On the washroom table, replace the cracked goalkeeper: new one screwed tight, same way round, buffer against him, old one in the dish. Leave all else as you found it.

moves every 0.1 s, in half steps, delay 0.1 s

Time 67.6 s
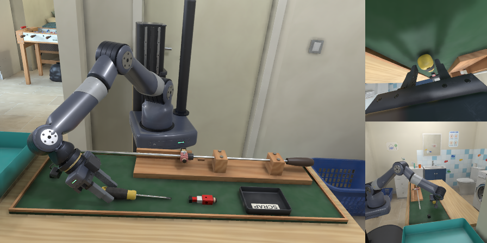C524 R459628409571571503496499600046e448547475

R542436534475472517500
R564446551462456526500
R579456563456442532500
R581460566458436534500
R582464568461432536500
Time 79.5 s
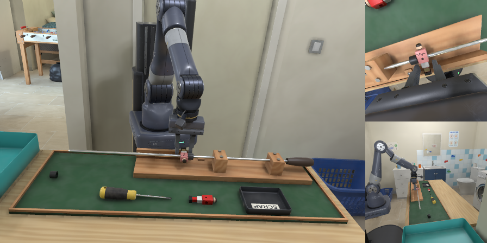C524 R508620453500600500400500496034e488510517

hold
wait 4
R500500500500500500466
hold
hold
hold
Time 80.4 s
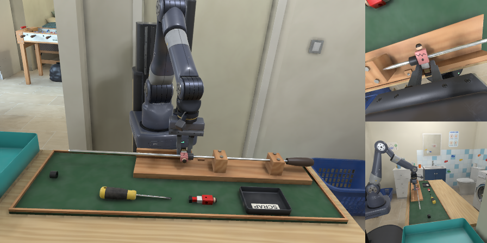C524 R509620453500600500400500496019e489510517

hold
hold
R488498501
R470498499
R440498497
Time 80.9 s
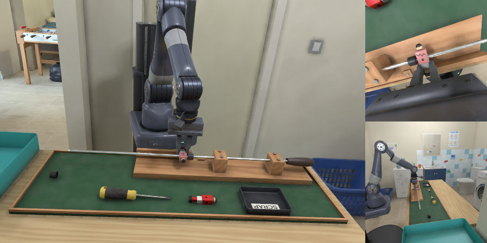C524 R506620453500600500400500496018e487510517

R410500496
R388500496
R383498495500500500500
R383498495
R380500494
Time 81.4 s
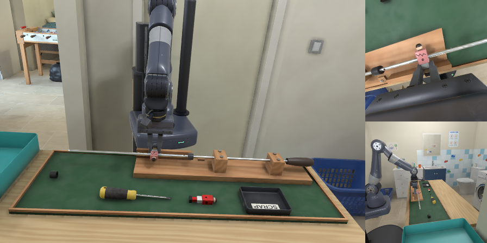C524 R478620452501600500400501496018e478509518

R382500493
R383500495
R381500496
R380500494
R382500493
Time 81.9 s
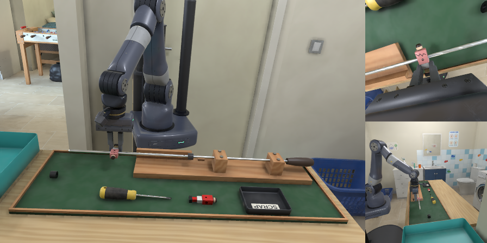C524 R445620451501600500400501496018e468511514

R383500492
R382500493
R382500493
R395498494
R413496496
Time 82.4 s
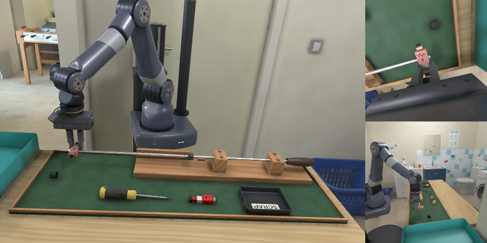C524 R415620450500600500400500496018e454516509

R440482497
R469460497
R501448497500496500500
R527452494500492500500
R557468488500484500500
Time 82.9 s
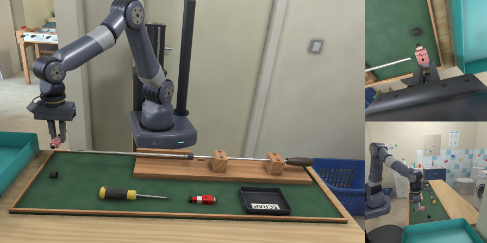C524 R407611449500600500400500494018e452517509

R591484481500474500500
R615494477499468498500
R622498477499466498500
R624498476499464498500
R625498473500464500500
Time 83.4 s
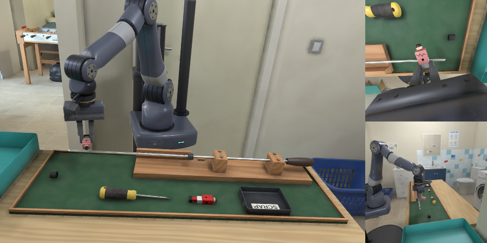C524 R438608442500600500406500465018e466512512

R621498476500466500500
R624498476499466498500
R623498475501466497500
R623498475501464497500
R623500475499464498500
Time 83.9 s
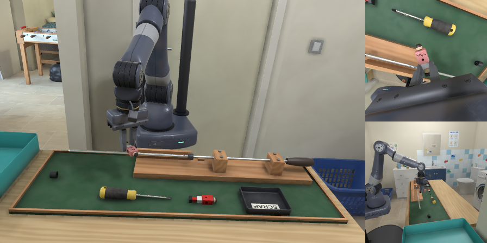C524 R468608435500600500421500439018e475512511

R621498476499466498500
R625498473500466500500
R620498474500466500500
R620498474501464497500
R621498476501464497500
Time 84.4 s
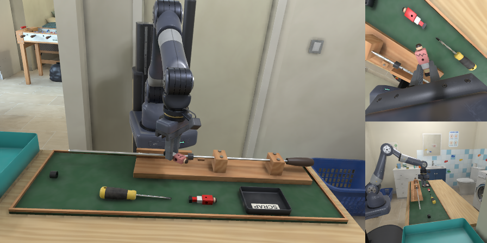C524 R505608427499600500448500415018e489516503

R621500476499466498500
R621502476499466498500
R617512476499466498500
R614528476500466500500
R611544475500468500500
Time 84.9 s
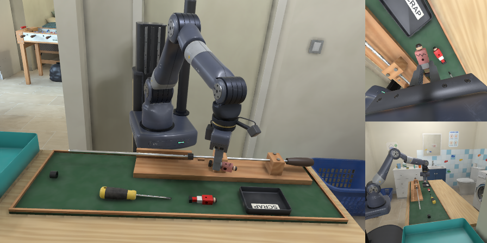C524 R538610420499600500478500402018e504526492

R610552476499470498500
R599550481499472498500
R584544484499476498500
R557530488499484498500
R523512494499492498500
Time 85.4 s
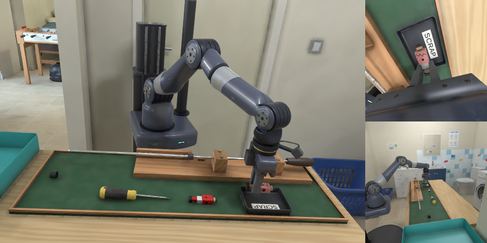C524 R563623415499600500502500400018e519543483

R502500499
hold
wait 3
R496496501
hold
hold
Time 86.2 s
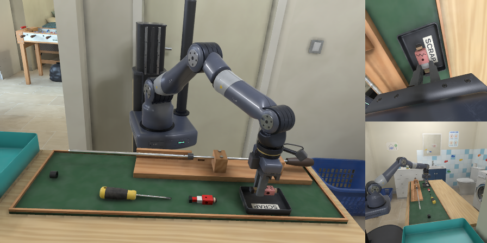C524 R563623414500600500503500400018e519543483

hold
R504508499500498500500
R509516499
R507512500500498500500
hold
hold
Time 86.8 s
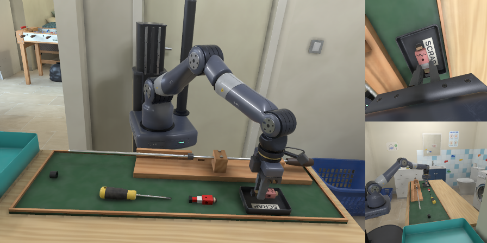C524 R565626414499600500504500400018e521545482

R498498501
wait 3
R498500501
R498506501501500502500
R498508501
R498510501499500503500
R496510501
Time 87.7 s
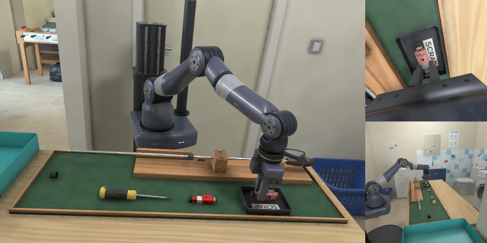C524 R565627414499600500504500400018e521546482

R497510502
R497508502
R498510501
R497510499
R498508501
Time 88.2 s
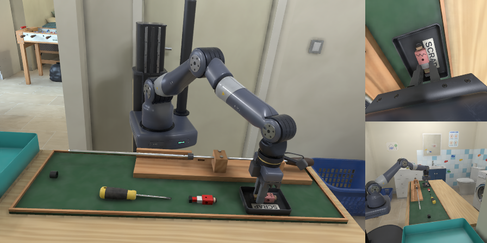C524 R565630414498600500504500400018e522547482

R498508501
R498510501
hold
R498498501
hold
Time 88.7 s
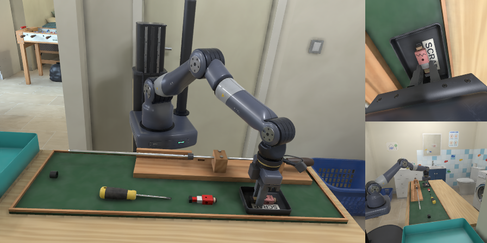C524 R565632414498600500504500400018e522548481

hold
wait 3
R497498502500500500516
hold
hold
hold
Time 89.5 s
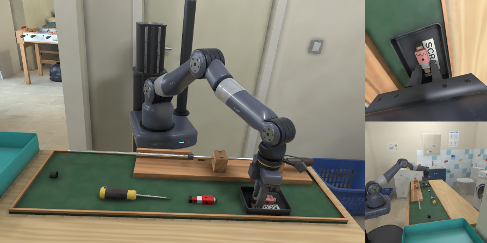C524 R565632414498600500504500400033e522548481

hold
hold
R498486501
R498468501
R490452500
R474448498
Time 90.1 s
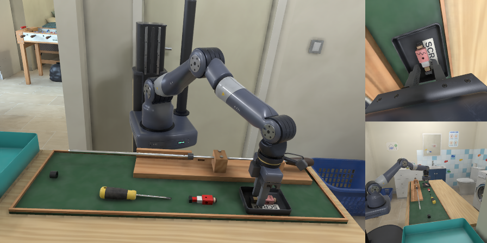C524 R565629414498600500504500400034e521547482

R446460495
R412480495
R385496494501500497500
R372502493
R378504491501502497500
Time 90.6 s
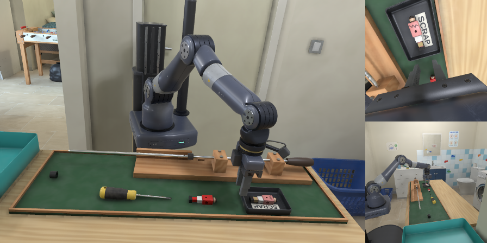C524 R543621412499600500504500400034e507535485

R386504493
R413502496
R444500499500500500500
R471500500
hold
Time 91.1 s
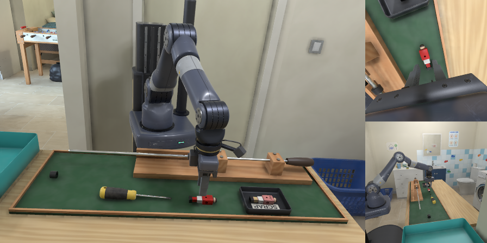C524 R521622411500600500504500400034e498531485

R498498501
hold
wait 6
R499500503
hold
hold
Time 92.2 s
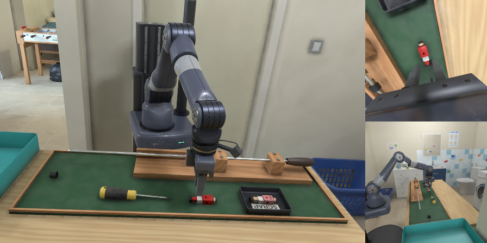C524 R519622411500600500504500400034e497531485

hold
R498512501
R498526501
R498536501
R500536500
